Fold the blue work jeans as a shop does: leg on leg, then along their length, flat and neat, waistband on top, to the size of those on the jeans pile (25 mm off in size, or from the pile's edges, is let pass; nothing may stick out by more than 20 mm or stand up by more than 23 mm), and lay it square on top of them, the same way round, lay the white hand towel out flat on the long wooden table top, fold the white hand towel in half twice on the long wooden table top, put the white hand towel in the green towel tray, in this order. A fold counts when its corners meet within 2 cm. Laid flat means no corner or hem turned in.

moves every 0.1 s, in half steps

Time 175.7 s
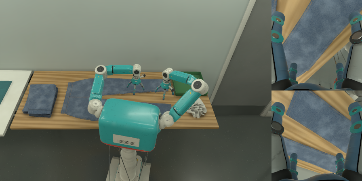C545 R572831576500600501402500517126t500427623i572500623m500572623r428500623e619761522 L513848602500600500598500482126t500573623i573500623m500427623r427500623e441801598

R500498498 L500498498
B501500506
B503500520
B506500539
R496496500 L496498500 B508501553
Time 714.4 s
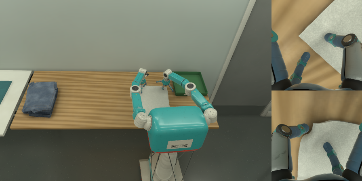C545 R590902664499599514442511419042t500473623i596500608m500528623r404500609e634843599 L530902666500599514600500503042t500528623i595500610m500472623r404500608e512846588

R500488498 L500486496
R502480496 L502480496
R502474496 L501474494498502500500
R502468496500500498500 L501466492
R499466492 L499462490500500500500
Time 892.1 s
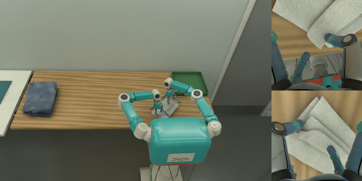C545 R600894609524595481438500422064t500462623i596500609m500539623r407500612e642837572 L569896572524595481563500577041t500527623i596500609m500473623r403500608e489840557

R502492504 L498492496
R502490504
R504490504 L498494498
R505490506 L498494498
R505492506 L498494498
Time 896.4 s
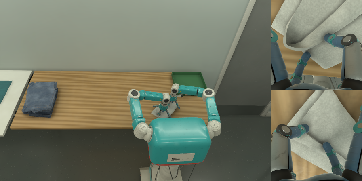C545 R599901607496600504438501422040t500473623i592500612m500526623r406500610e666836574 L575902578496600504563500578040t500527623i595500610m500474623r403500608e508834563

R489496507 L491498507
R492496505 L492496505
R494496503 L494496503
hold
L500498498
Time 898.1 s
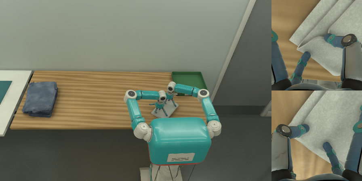C545 R591901614496600503437500422040t500473623i592500612m500526623r406500610e656838574 L567902584496600504563500578040t500527623i595500610m500474623r403500608e502834562

R493496507 L492496505
R494498503 L496496502
R498498500500502500500
hold
L500498498
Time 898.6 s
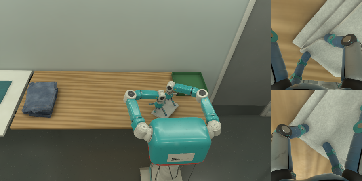C545 R590901615496600503437500422040t500473623i592500612m500526623r406500610e653838574 L566902585496600504563500578040t500527623i595500610m500474623r403500608e501834562

hold
R500496498 L500498498498500500500
R496492500 L498494500
R494488503 L494490505
R490482505500498500500 L491484507
R491476507 L487478507
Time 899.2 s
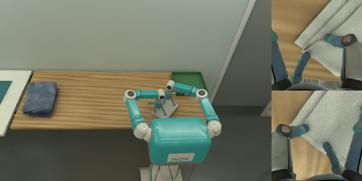C545 R589899616496600503437500422040t500473623i592500612m500526623r406500610e652838574 L565900586496600503563501578040t500527623i595500610m500474623r403500608e500834561

R493470513500498498500 L485470506498500498500
R498466516498500496500 L482466504498500496500
R502464518498500496500 L482466502498500496500
R506464517498500496500 L484466500498500496500
R510468515498500496500 L488468499498500498500
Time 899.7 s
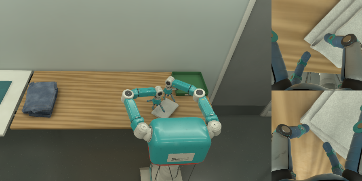C545 R589891620498600501438500422040t500473623i592500612m500526623r406500610e645835572 L561892587499600501563500578040t500527623i595500610m500474623r403500608e495830559

R509474513 L492474499498500498500
R509482509500500498500 L494480499
R507488505 L496486498
R502492502 L498492498
hold
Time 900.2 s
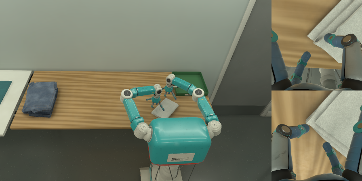C545 R591887623500600500438500422040t500473623i592500612m500526623r406500610e643833572 L559888587499600500563500578040t500527623i595500610m500474623r403500608e494828558

hold
L506498499t500496500m500504500
L514500499t500495500m500505500
L524504498t500495500m500505500
L532508497500500498500t500496499i501500499m500505498
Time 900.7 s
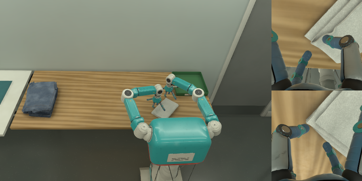C545 R591887623500600500438500422040t500473623i592500612m500526623r406500610e643833572 L562889587499600500563501578031t500522623i595500610m500477623r403500608e496829559

L536512496t500487495i499500501m500518492r502500502
L536518496t500496499i501500499m500506498r501500500
L532522497t500491496i499500501m500513494r502500502
L526524497t500506503i502500498m500492504r499500499
L516526498r497500497
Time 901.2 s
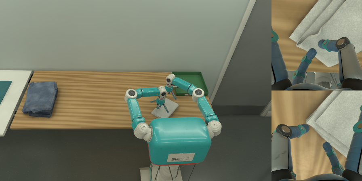C545 R591887623500600500438500422040t500473623i592500612m500526623r406500610e643833572 L571895587500600499563500578010t500513620i594500611m500490619r406500611e503832562

L508528499r497500497
L506526499
L504522500i503500497r498500498
R502496498 L502516498
L500510498e500500500
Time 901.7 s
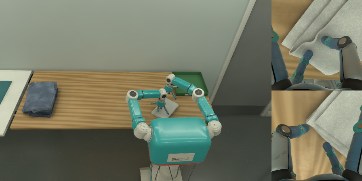C545 R591887623500600500438500422040t500473623i592500612m500526623r406500610e643833572 L572902587500600499563500578026t500520623i594500610m500481623r406500611e505836563

L500504498
Li502500498
hold
hold
L500498498i503500497
L500500498t500498500i502500498m500502501
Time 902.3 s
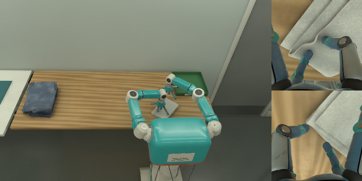C545 R591887623500600500438500422040t500473623i592500612m500526623r406500610e643833572 L572903587500600500563500578026t500520623i594500610m500480623r406500611e505836563

L500500498500498500500t500494498m500507498r498500498
Lt500489495i499500501m500515493r501500501
Lt500487494i496500503m500518491r504500503
Li495500504m500513493r505500504
L500498498t500494497i494500504m500508496r505500504
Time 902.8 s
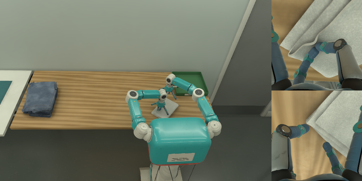C545 R591887623500600500438500422040t500473623i592500612m500526623r406500610e643833572 L572903587500600499562500578000t500507618i590500614m500496616r410500614e505836563

L500500498t500506505i506500495m500491507r494500495
Lt500505503i507500494m500493505
Lt500505504i507500494m500491506
Lt500502501
Lt500499502m500499502
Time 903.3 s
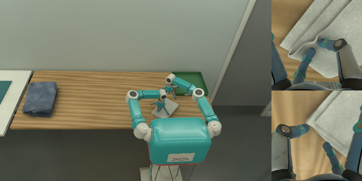C545 R591887623500600500438500422040t500473623i592500612m500526623r406500610e643833572 L572903587500600499562500578011t500512623i596500609m500488623r404500609e505836563

L502500500t500494498i500500501m500506497
Lt500489495i496500504m500513492r503500502
Lt500488493i495500504m500516490r506500505
Li493500505m500512493
Lt500493496i494500504r505500504
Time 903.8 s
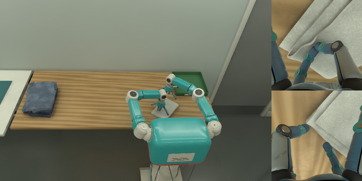C545 R591887623500600500438500422040t500473623i592500612m500526623r406500610e643833572 L572904587500600499562500578000t500505620i591500613m500496619r409500613e505836563

Lt500492496i494500504m500510494r505500504
Li494500504r506500504
Lt500492495i494500503m500511493r506500504
Lt500492495i494500503r504500502
Lt500501502i513500491m500496504r489500491
Lt500500502m500497504
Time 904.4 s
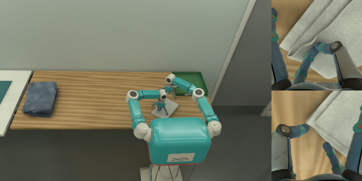C545 R591887623500600500438500422040t500473623i592500612m500526623r406500610e643833572 L572904587500600499562500578000t500505621i584500617m500495620r414500617e505836563

Lt500499502m500499503
Lt500497501m500502501
Lt500499501m500500501
R502496498 L500494498t500514499m500489500
L500492498t500520498m500482499
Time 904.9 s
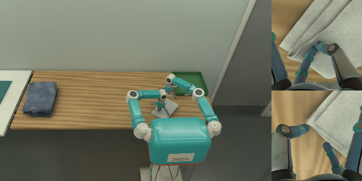C545 R591887623500600500438500422040t500473623i592500612m500526623r406500610e644833572 L572903587500600499562500578001t500507624i596500609m500492623r404500609e505836563

R506494495 L500486498t500522497m500482499
R510492495 L500480498t500510499m500491500
R511488493 L502474498t500500501
R513488491 L502472498m500501501
R517490490 L500474498t500497501
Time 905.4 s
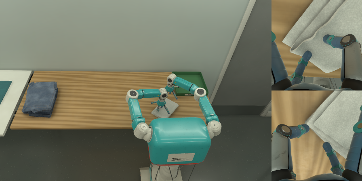C545 R593885621500600500438500422040t500473623i592500612m500526623r406500610e648832573 L572898587500600500562500578032t500523623i596500609m500477623r404500609e505834563

R519492490 L500480498
R521492488 L500486498494490499500t500499500
R521492486 L498492500488476499500
R523494488 L498494498484466500500
R523494488 L498494496484466498500
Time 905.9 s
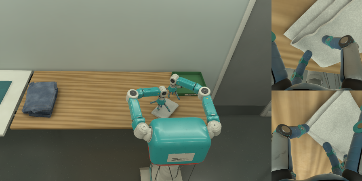C545 R599884619500600501438500422040t500473623i592500612m500526623r406500610e656830573 L572896587501600492550506587030t500522623i596500609m500478623r404500609e505833563

R524494483 L498496496484466498500
R524494481 L496496496484466498500
R526494481 L495496494484466498500
R528494481 L493496493484466498500
R530496481 L491496491484466498500
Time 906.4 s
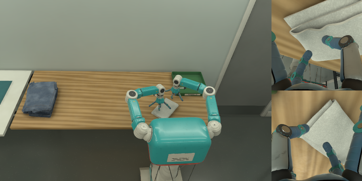C545 R606883614500600501438500422040t500473623i592500612m500526623r406500610e666828573 L571895586508597478520520596030t500522623i596500609m500478623r404500609e504835563

R530496479 L491496491484466500500
R532494477 L491496491484466500500
R532494477 L491496491484466498500
R534494476 L491496489484466498500
R534496474498500500500 L489496487484466498500
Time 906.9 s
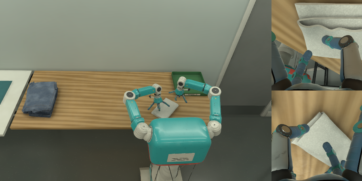C545 R614882609500600501438501422040t500473623i592500612m500526623r406500610e677827571 L569895583518593467490535593030t500522623i596500609m500478623r404500609e499837561

R536496474 L489498487484466498500
R537496472 L487498487484466498500
R539496472 L486496485484468498500
R541496470 L486498483484468498500
R541496468 L486498483484466498500
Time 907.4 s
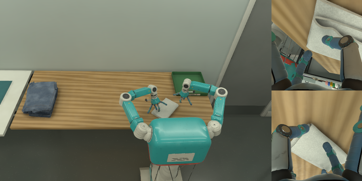C545 R625882602500600500438500422040t500473623i592500612m500526623r406500610e689825567 L565894580531587461463549579030t500522623i596500609m500478623r404500609e491839558

R541496468 L484498484484466498500
R541496470 L484498484484468498500
R541496470 L486498483486470499500
R537496472 L488498485488472499500
R530496475 L489498487490476499500
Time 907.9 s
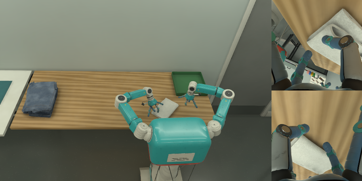C545 R635882594500600501438500422040t500473623i592500612m500526623r406500610e701824561 L562894576544581461443559558030t500522623i596500609m500478623r404500609e482840553

R522496482 L491496489492484499500
R515498488 L493498493494490499500
R509498493
L500498498500498500500
L500496498
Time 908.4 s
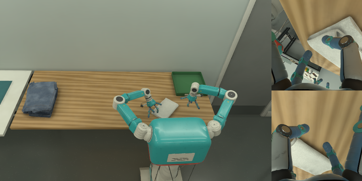C545 R639882591500600500438500422040t500473623i592500612m500526623r406500610e704824559 L561894574548579461439562549030t500522623i596500609m500478623r404500609e479841551

hold
hold
B506500500
B519500500
B529500501
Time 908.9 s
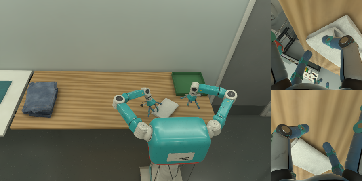C545 R639881594500600501438501422040t500473623i592500612m500526623r406500610e704824563 L560894577548579462439561550030t500522623i596500609m500478623r404500609e478841555

B530500501
B521500501
hold
hold
hold
